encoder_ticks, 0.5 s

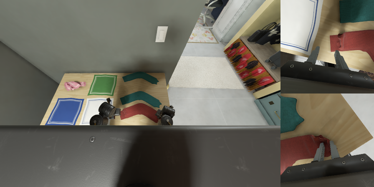R joints -14 -3 -19 101 41 -83 10, 307 -170 795, 5 6 -100, -54 -84 -8, 20. L joints -16 5 -12 118 -17 -94 33, 319 197 874, 14 1 -99, 7 -100 0, 50. Torso joints 935. Base. Head 0 62. Camera 114 0 1612, 47 0 -88, 0 -100 0
1891,2015,1827,3194,2518,1102,2160,20,1868,2100,1914,3394,1858,976,2424,50,935,0,0,2048,2049,2753

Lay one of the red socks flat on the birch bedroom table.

1903,2005,1823,3175,2517,1109,2164,0,1869,2099,1915,3393,1858,975,2423,50,935,0,0,2048,2048,2753
